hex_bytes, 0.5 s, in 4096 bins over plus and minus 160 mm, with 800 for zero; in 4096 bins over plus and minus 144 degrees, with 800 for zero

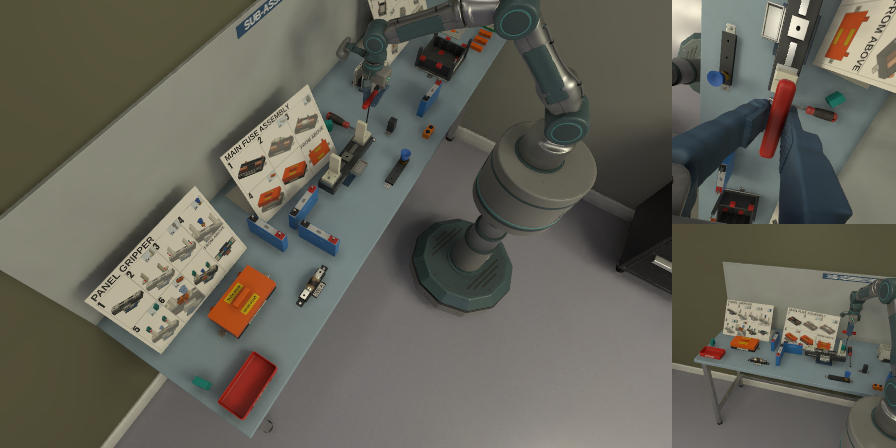R 170 1070 1060, 1 100 -2, -84 2 54, 17. Base. Camera 1334, 5 88 47, 100 -6 0

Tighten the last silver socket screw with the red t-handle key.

8527C580B8127EF485FFF800800800
